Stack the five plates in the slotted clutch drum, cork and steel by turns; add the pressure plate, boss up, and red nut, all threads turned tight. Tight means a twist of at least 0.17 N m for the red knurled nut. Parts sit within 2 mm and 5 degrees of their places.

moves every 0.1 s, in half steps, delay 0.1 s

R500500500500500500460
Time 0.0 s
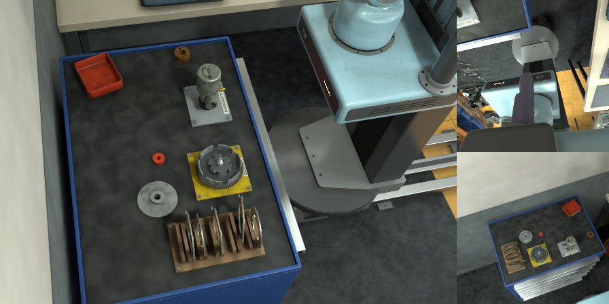C559 R508672474500600499476501597072e579582478

R501502487500496500460
R500508466500488500460
R500514440500478500460
R500518416500470500464
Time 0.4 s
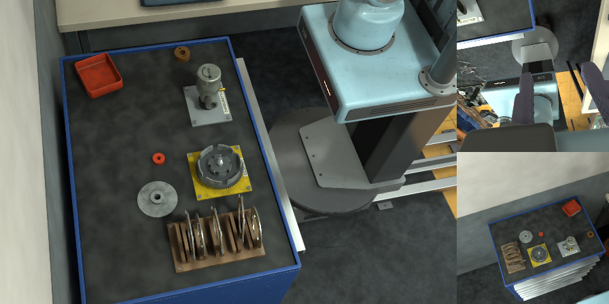C559 R508674469500600500470501596043e578582477

R500518401500466500500
R500520395500464500500
R500522395500462500500
R501524393500460500500
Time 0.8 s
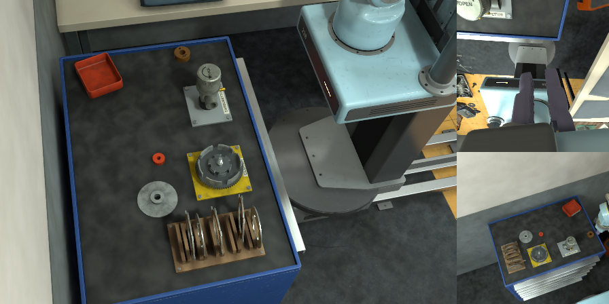C559 R508678447501600500447500585013e573583472

R500524395499460502500
R500524395497460501500
R502522396498462499500
R500524395500462500500
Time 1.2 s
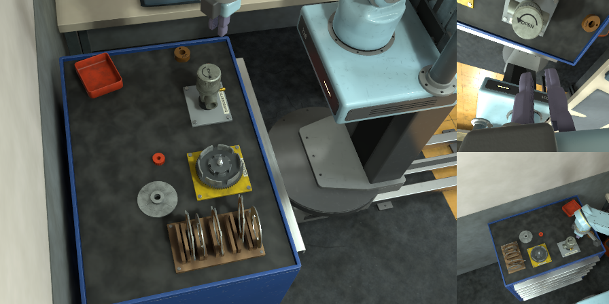C559 R508683424500600500424500565013e565586465

R500526395500460500500
R502526396499460502500
R502526396499460502500
R502526396500462500500
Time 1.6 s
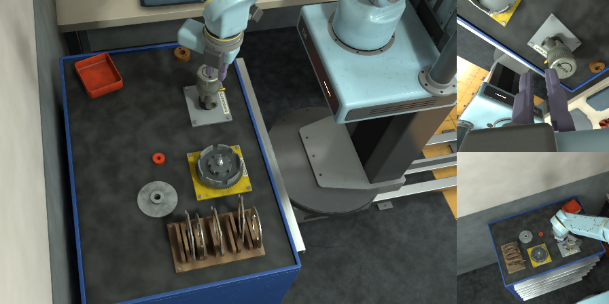C559 R509689401500600500408500539013e555592454

R499528397500464500500
R499528399498464499500
R501530399498464499500
R501532399499464502500
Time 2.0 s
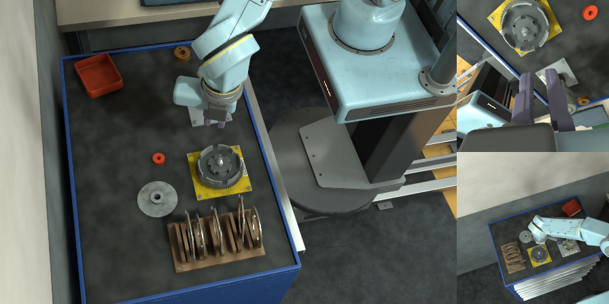C559 R509695378501600500401501511013e547602441

R502534402499466502500
R502534406500468500500
R500532418500474500500
R499530435499480502500
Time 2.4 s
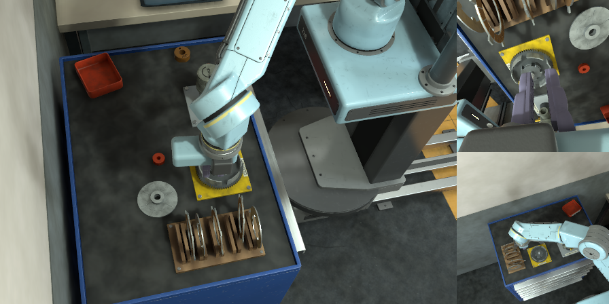C559 R510702357500600500401500486013e541615426

R499526452499486502500
R500520468498490499500
R500512483
R500504496500498500500
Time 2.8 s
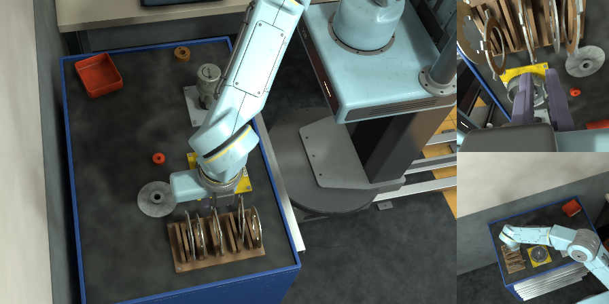C559 R510707348500600500403500476013e540624417

hold
hold
hold
R500508500500502500500
R503516499
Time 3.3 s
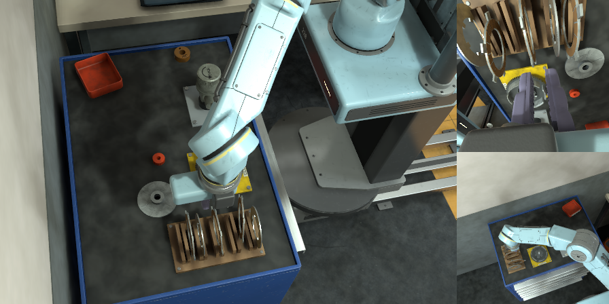C559 R510707348500600500403500475013e539625417

R503518499
R500516500
R500512500
R498508499
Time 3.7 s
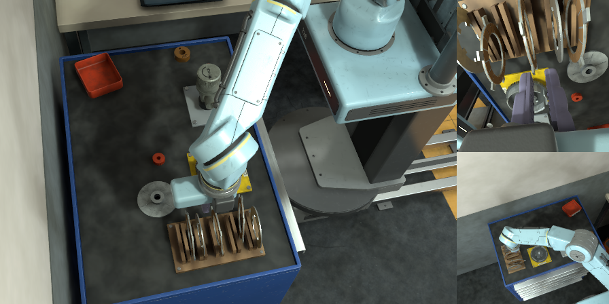C559 R510711347500600500403500476013e539626416

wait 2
R500500500
hold
R500500500500500500487
hold
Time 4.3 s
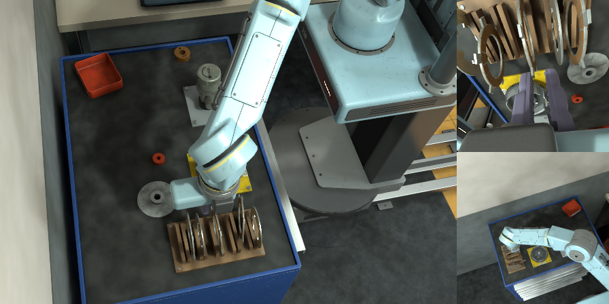C559 R510712347500600500403500476013e539627416

hold
hold
hold
hold
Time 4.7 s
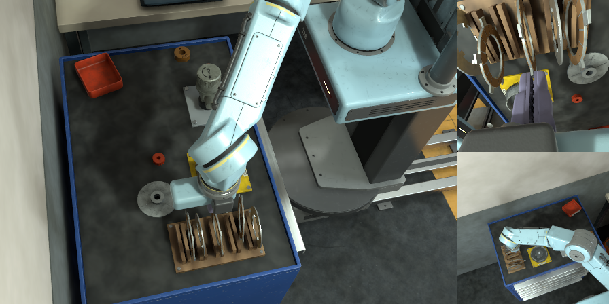C559 R510712347500600500403500476001e539627416

R502496501
R501480503
R499460508501500503500
R497442531504500512500
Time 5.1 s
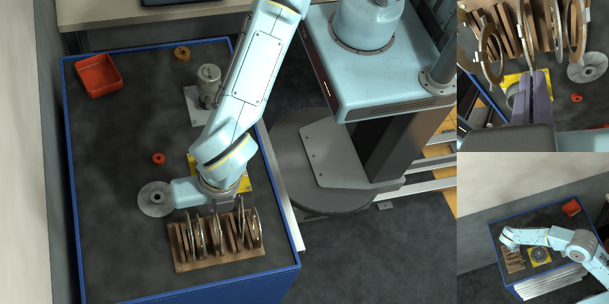C559 R510710347500600500403500476001e539626416

R494436554507500520500
R496448565511502528500
R498472566513502533500
R505486553512502535500
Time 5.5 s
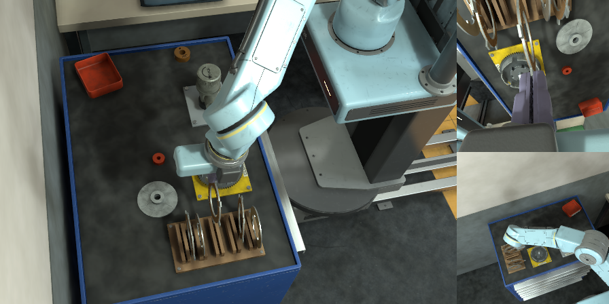C559 R509698358486599505404488476001e547613422

R509492544510504534500
R513498533510504536500
R515502527507504537500
R518502524505504536500
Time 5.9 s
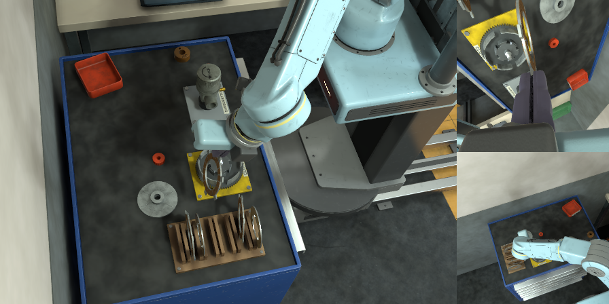C559 R510696368461591513409464477001e559605423

R519506522503504536500
R519508522499502536500
R519508522494502536500
R519510522493500536500
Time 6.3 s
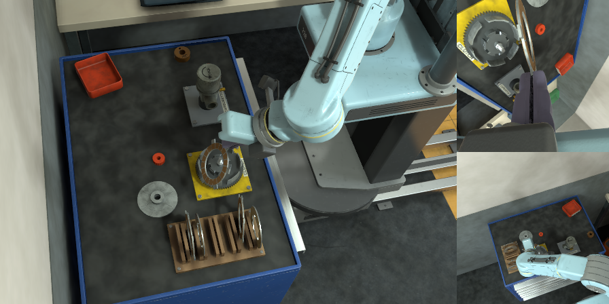C559 R514697373438577515422441479001e571603420

R517514522491496535500
R513518522489494534500
R513518522487492534500e529514475
R510522523485490533500
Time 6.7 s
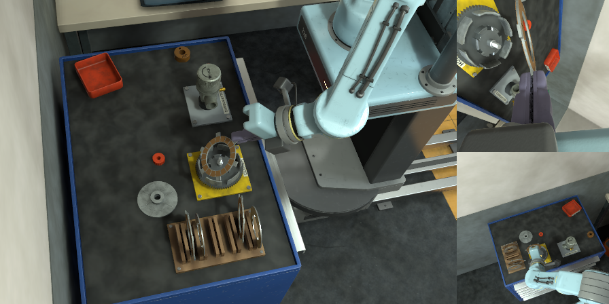C559 R517700378419558509441421482001e581604415

R508526524486488531500
R505530519487484529500
R504532517487482529500
R502534516490484526500
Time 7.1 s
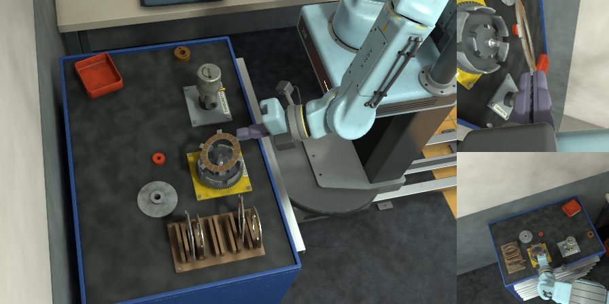C559 R519705383408538495463408487001e586610407

R502534511491484522500
R501534509493486519500
R500530506494488515500
R499524504496492511500
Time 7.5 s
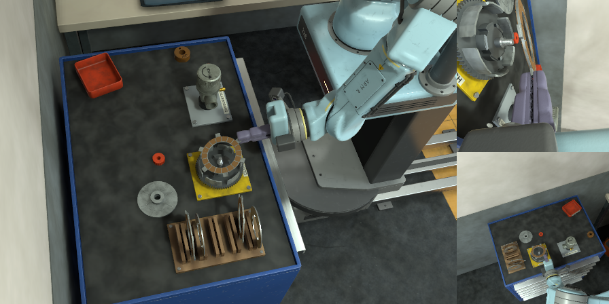C559 R520713386404521482481402490001e588623396

R499518504497496507500
R499510502499498504500
hold
hold
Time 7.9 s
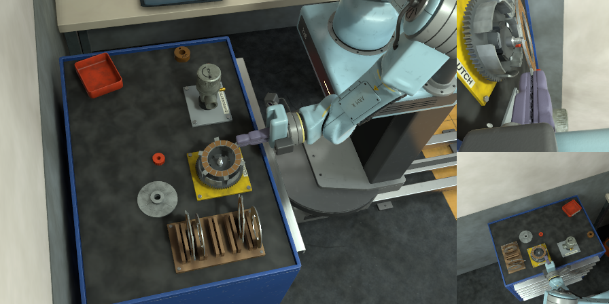C559 R519717387404514477487401492001e589631391

R499508502499500504500
R499516504498500506500
R499518504
R499518502
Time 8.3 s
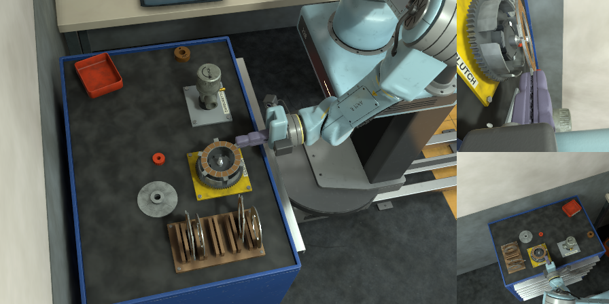C559 R519718387403512477489401493001e589634389

R500518500
R500518500
R500514500
R500510500
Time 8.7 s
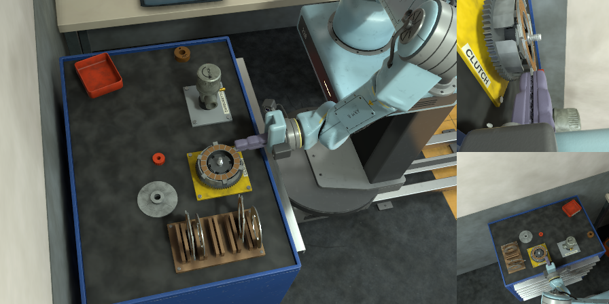C559 R519722388403511477490401493001e589639387

hold
hold
hold
R500500500499500502510
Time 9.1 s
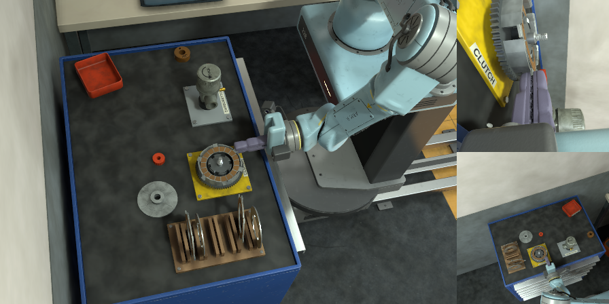C559 R519724387403512477490401493001e589640386

R500500500499500502503
R506500502500500500500
R516496504
R520492504500502494500
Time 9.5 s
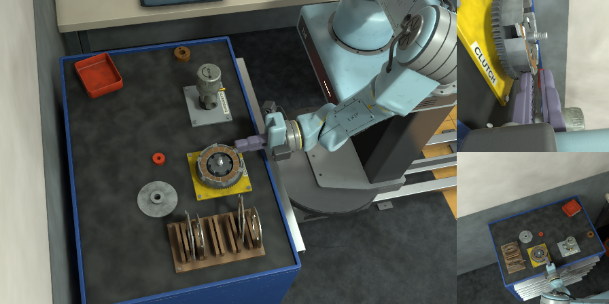C559 R520724388403511477490401493008e589640386

R518486503502504488500
R509480504505506481500e493438534
R504476501506506474500
R498472499507508471500
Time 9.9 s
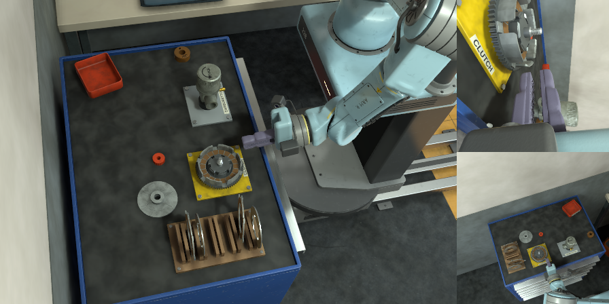C559 R523720388405522480479403491008e589632391

R496470500509508467500
R495470496510508463500
R497470492510506463500
R499472485510506463500
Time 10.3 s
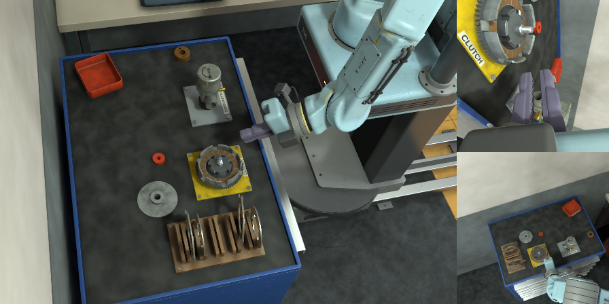C559 R522714388413547488454412487008e583613405

R501476475510506463500
R502480467508504462500
R505482459506502462500e461476545
R507484454506500464500e447488537
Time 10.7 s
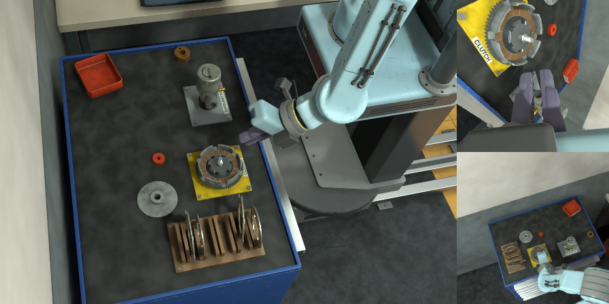C559 R523709382429570495431429483008e579602418

R507488449506500462500e447498525
R510492442506500462500e448510512
R511494438504500461500
R512496436503500460500
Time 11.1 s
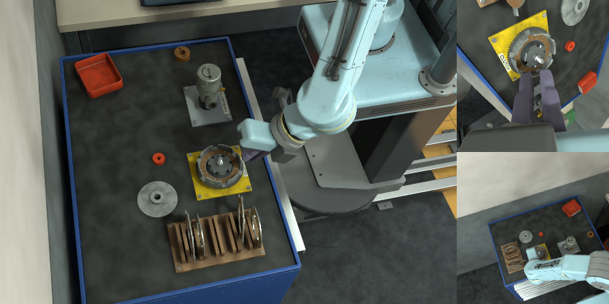C559 R525706370451587499414452480008e568602423

R515498435503500460500
R513500434502500462500
R512502436501500464500
R512506442500500468500
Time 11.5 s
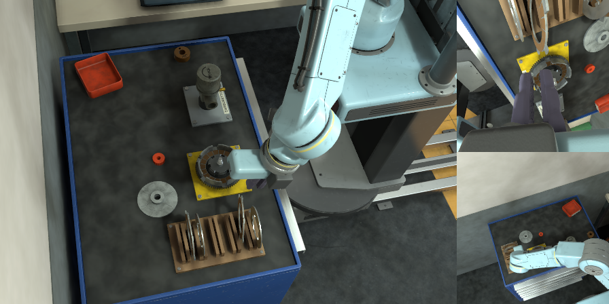C559 R528706355479598500404479480008e555609422

R511510451499500474500
R509510461500500478500
R505510472499500485500
R502508484499500491500
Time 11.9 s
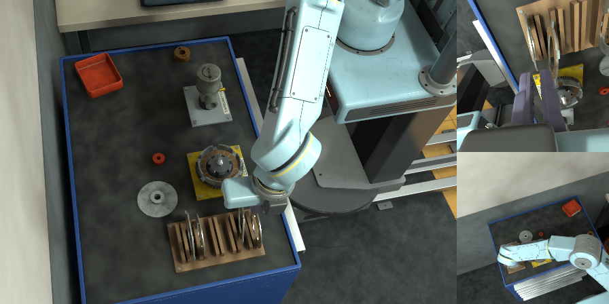C559 R530707345498600501402498480008e547618416

hold
hold
R500500500
hold
R500506500
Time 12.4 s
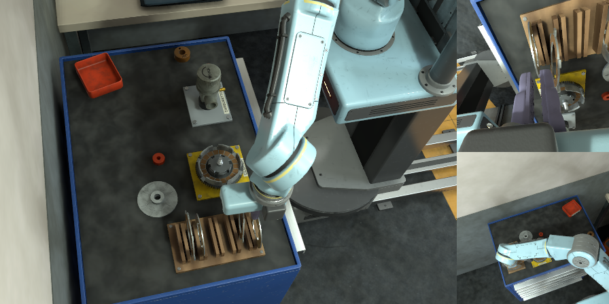C559 R531708344500600500402500480008e546621415

R499516502
R500524500
R498522499
R498518499
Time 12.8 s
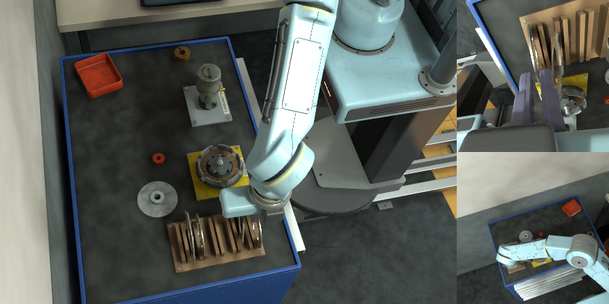C559 R531712344500600500402500480008e545622414

R496512500
R498508499
R498502499
hold
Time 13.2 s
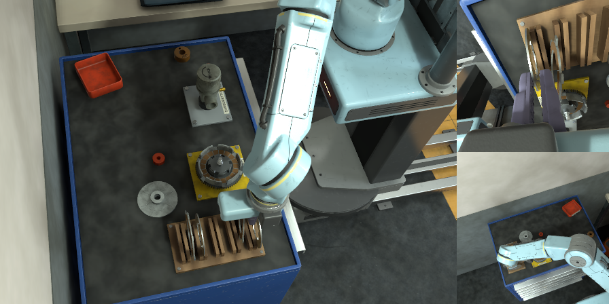C559 R530714344500600500402500480008e544624413

hold
hold
R500500500500500500492
hold
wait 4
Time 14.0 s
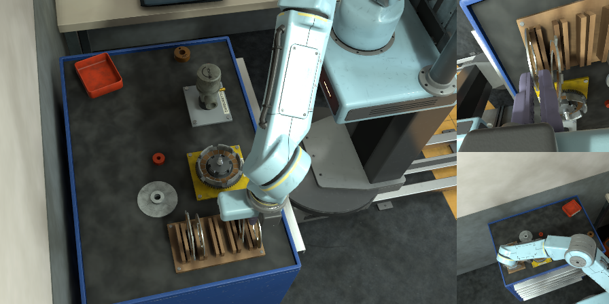C559 R530714344500600500402500480003e544624413

hold
hold
R499492508
R496476522
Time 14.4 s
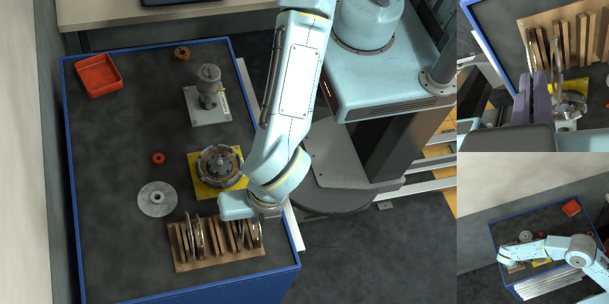C559 R530714344500600500402500480001e544624413

R492458542499500504500
R492446564500500511500
R491446578501500520500
R490458580502500529500
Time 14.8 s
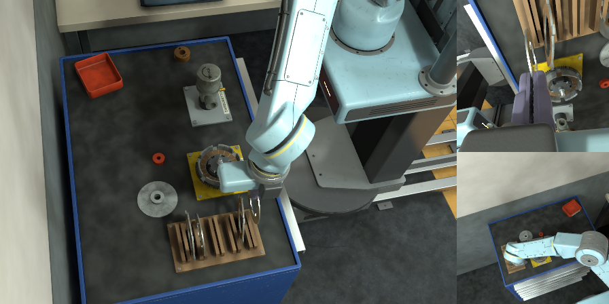C559 R528704355494600500402494480001e546614421

R491474567500500532500
R491484550501500537500
R491492535500500539500
R492496527498500538500
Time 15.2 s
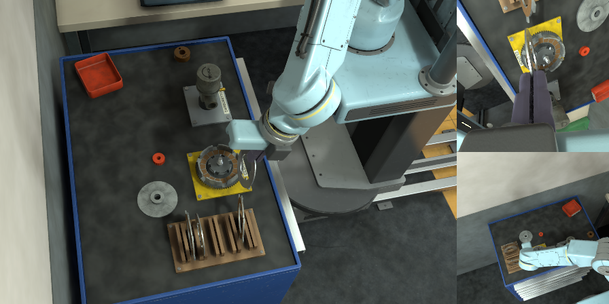C559 R526699368469595500407469480001e558601430

R491500522496500537500
R491502518494500536500
R492506516494500538500e542498480
R492506516492500538500
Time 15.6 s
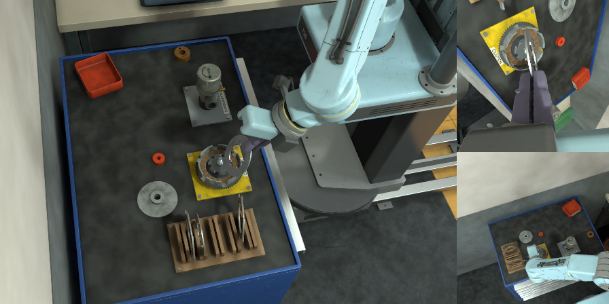C559 R523699373444582497419444482001e570598428

R490510515490498537500
R490514515490496537500
R490518515490496537500
R490522513488494536500
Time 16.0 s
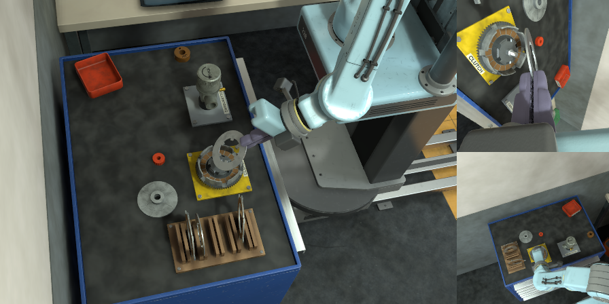C559 R521702377423563490438423486001e577600422

R491528512487494534500
R494532510488494530500
R495534509492492525500
R498534506494494521500
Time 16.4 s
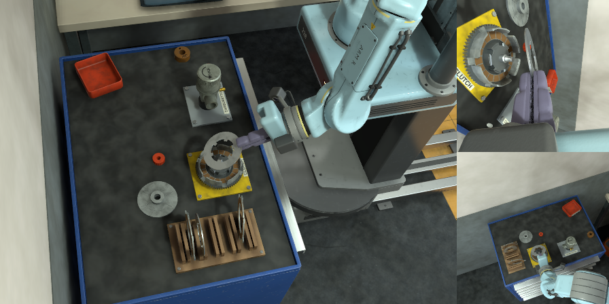C559 R519708379411542481459409491001e579608411

R499532504493496517500
R499526502496496511500
R499516502500498506500
hold
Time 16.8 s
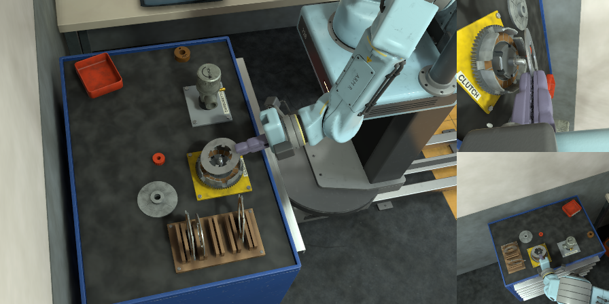C559 R519714380408531477470405493001e580618401

R500502500499500502500
R500500500
hold
R500504500
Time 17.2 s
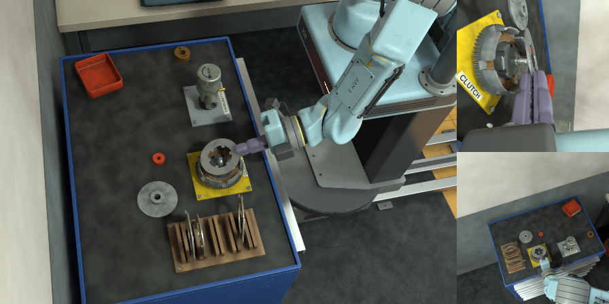C559 R519715380407530477471405493001e580620400

R500510500498502499500
R502516501
R501518503
R500518500
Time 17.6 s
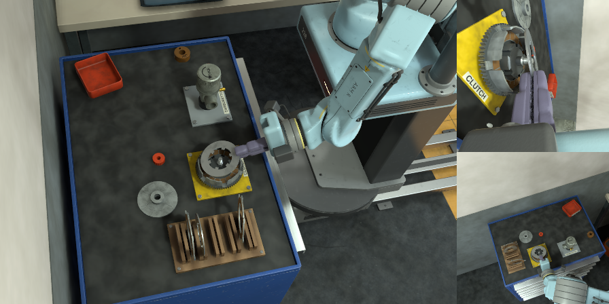C559 R519718380407530477470405494001e580622399

R500516500
R500514500
R500510500
R500506500
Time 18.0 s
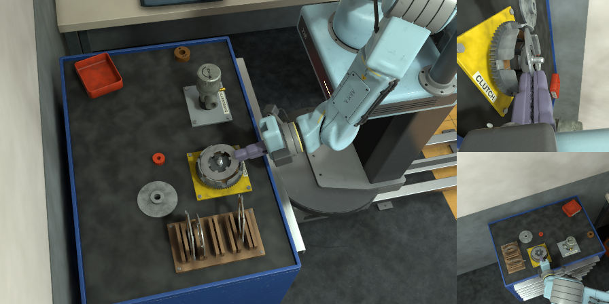C559 R519721380407530477471405494001e579625396

hold
hold
hold
R500500500499500502510
R500500500499500502507
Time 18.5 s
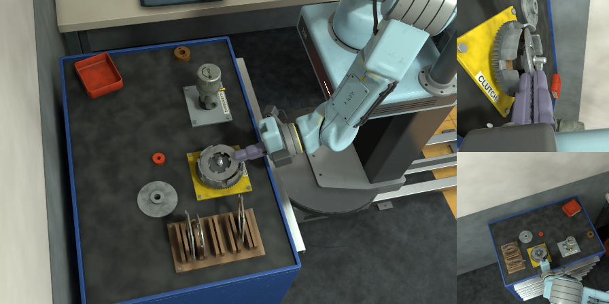C559 R519721380407530477471405494001e579626396

hold
hold
R506498500
R514494503501500498500
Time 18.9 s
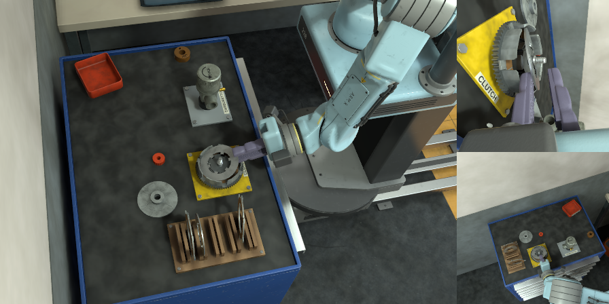C559 R519721380407529477471404494016e579626396

R517490505502502494500
R516486504505508491500
R510482502508512486500
R504480501509514482500
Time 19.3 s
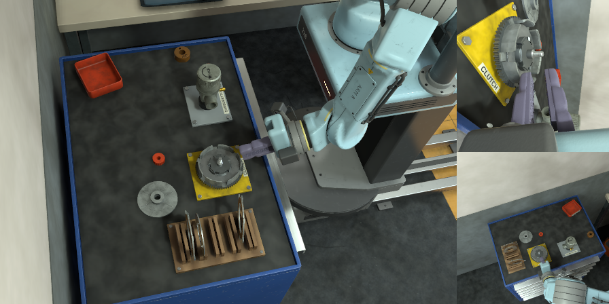C559 R523719381408535482466406493013e580622398

R499480502513516477500
R498478499516516474500
R494476498517516472500
R492476493518514470500
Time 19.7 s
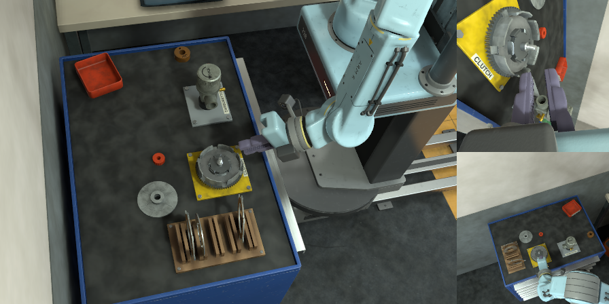C559 R522714381414551497449415488013e578612407

R487478489516512470500
R485480483517510468500
R480482473515506467500
R475484465512502464500
